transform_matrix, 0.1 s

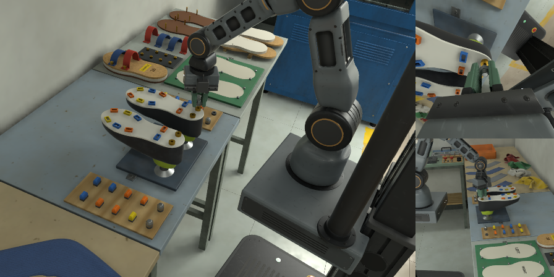R 439 18 182, -1 0 -100, -76 -66 1, 17. Base. Camera -41 811 830, 36 -67 -65, -83 -55 10
matrix: 0.655 -0.755 -0.010 0.439 -0.755 -0.655 0.002 0.018 -0.009 0.006 -1.000 0.182; gripper: 0.017
base: 0.000 0.000 0.000

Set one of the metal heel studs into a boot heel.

matrix: 0.655 -0.755 -0.009 0.439 -0.755 -0.655 0.002 0.018 -0.008 0.005 -1.000 0.176; gripper: 0.000
